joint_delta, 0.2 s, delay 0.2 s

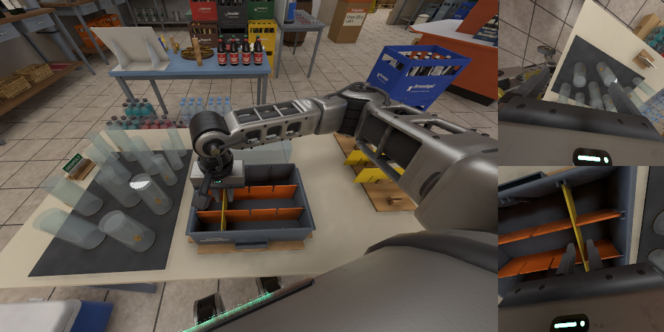R joints 75 23 -88 114 -104 92 -73, 340 -32 69, 0 0 -100, 28 96 0, 22. L joints 125 79 -105 111 103 -106 -57, 355 378 257, 0 0 -100, 100 0 0, 110. Torso joints 390. Base. Head -19 50. Camera 113 -25 458, 60 -20 -77, -32 -95 0

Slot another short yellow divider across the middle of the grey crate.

R559583576577599561568500 L500500500500500500501500
